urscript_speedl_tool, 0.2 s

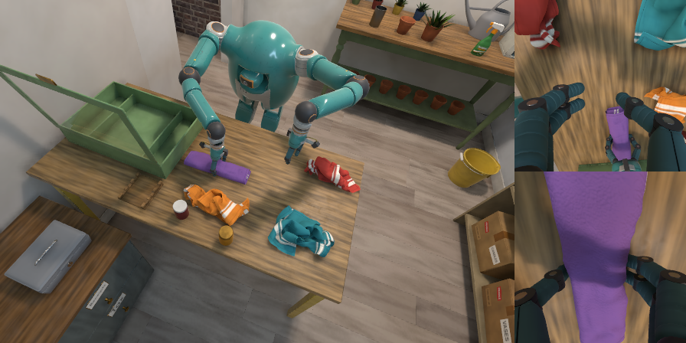R -87 1001 729, 1 100 0, 30 -1 95, 63, tips 0 -46 145, 12 34 146, -12 33 147. L 215 817 663, 0 100 0, -51 0 -86, 40, tips 0 29 145, 12 -28 147, -12 -28 147. Base. Camera 1021, 8 81 58, 100 -9 0

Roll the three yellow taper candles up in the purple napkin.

speedl(in_tool([0.000, 0.000, 0.000, 0.00, 0.00, 0.00]), a=5) # right
rq_move(159) # right
set_thumb([0.000, 0.044, -0.010]) # right
set_index([0.000, -0.031, -0.009]) # right
set_middle([0.000, -0.034, -0.007]) # right
speedl(in_tool([0.000, 0.000, 0.000, 0.00, 0.00, 0.00]), a=5) # left
rq_move(174) # left
set_thumb([0.000, 0.000, 0.000]) # left
set_index([0.000, 0.000, 0.000]) # left
set_middle([0.000, 0.000, 0.000]) # left
set_base([0.000, 0.000, 0.00])
